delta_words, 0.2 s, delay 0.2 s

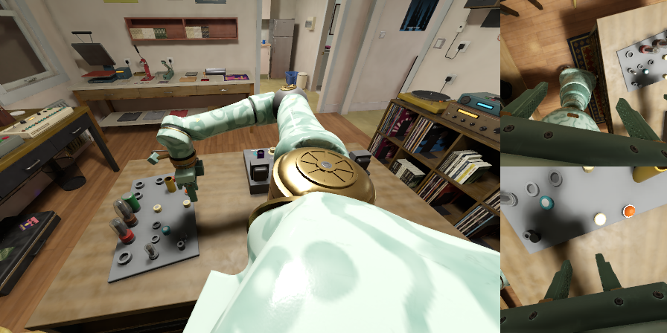R -178 426 400, 1 100 1, -19 0 98, 38. L -346 173 22, 0 100 0, 31 0 95, 110. Base. Head -72 39. Camera 549, 0 63 78, 100 0 0

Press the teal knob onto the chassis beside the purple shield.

R left 72 down 34 near 57 ccw 6 tipleft 1 L right 0 tipaway 0 B500500500
